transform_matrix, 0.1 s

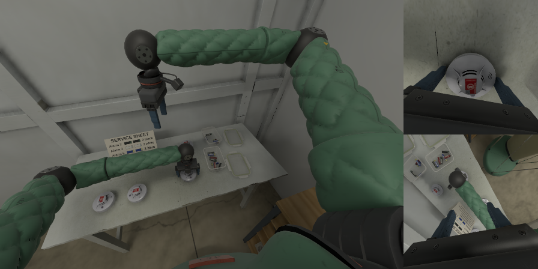R 568 -1 473, 0 0 -100, -94 35 0, 72. L 598 -80 18, 0 0 -100, -15 -99 0, 110. Base. Head -17 42. Camera 145 -25 759, 70 -22 -68, -29 -96 0
right matrix: -0.348 -0.937 -0.004 0.568 -0.937 0.348 -0.001 -0.001 0.002 0.004 -1.000 0.473; gripper: 0.072
left matrix: 0.988 -0.154 -0.003 0.598 -0.154 -0.988 -0.002 -0.080 -0.003 0.002 -1.000 0.018; gripper: 0.110
base: 0.000 0.000 0.000
head: -0.296 0.734

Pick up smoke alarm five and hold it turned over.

left matrix: 0.988 -0.153 -0.002 0.598 -0.153 -0.988 -0.002 -0.080 -0.002 0.002 -1.000 0.017
head: -0.294 0.733
